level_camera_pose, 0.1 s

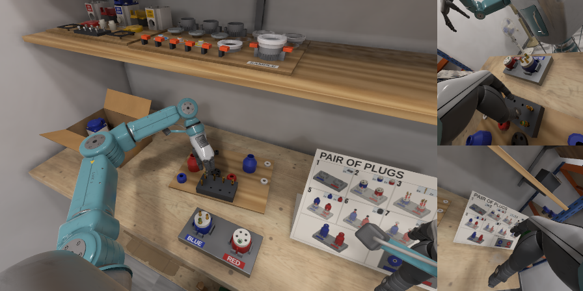R 266 326 122, 1 99 14, 80 -10 60, 96, tips 15 -12 123, 21 106 124, 4 106 125. L -51 551 514, 1 100 -1, -62 1 78, 12, tips 15 -28 124, 15 -65 125, 6 -44 74. Base. Camera 668, 0 65 76, 100 0 0
R567582280501599514580490560096t500500500i500500500m500500500 L487638378501600499438501578012t500500500i500500500m500500500 B500500500

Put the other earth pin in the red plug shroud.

L487641385500600500438500578012i500501500m500500501
